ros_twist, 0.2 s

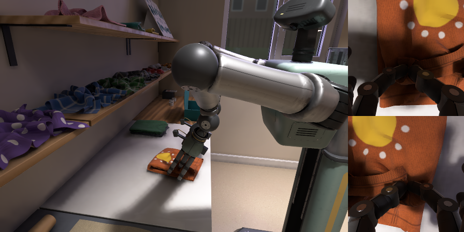R 438 -57 810, 42 8 -90, 4 -100 -7, 0, tips 0 -8 145, 23 78 145, 0 8 147, -23 78 145. L 445 50 809, 40 -17 -90, -25 -97 8, 0, tips 0 12 145, 23 -77 146, 0 -4 147, -23 -77 145. Base. Camera 364 789 1268, 15 -93 -32, -99 -17 2

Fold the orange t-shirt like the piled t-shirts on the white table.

right_twist: {linear: {x: -0.006, y: -0.001, z: -0.009}, angular: {x: 0.00, y: 0.03, z: 0.00}}
right_gripper: {position: 0.000}
right_thumb: {thumb_x: 0.000, thumb_y: 0.000, thumb_z: 0.000}
right_index: {index_x: 0.000, index_y: 0.000, index_z: 0.000}
right_middle: {middle_x: 0.000, middle_y: 0.000, middle_z: 0.000}
right_ring: {ring_x: 0.000, ring_y: 0.000, ring_z: 0.000}
left_twist: {linear: {x: -0.006, y: 0.003, z: -0.005}, angular: {x: -0.01, y: 0.04, z: 0.00}}
left_gripper: {position: 0.000}
left_thumb: {thumb_x: 0.000, thumb_y: 0.000, thumb_z: 0.000}
left_index: {index_x: 0.000, index_y: 0.000, index_z: 0.000}
left_middle: {middle_x: 0.000, middle_y: 0.000, middle_z: 0.000}
left_ring: {ring_x: 0.000, ring_y: 0.000, ring_z: 0.000}
cmd_vel: {linear: {x: 0.000, y: 0.000}, angular: {z: 0.00}}
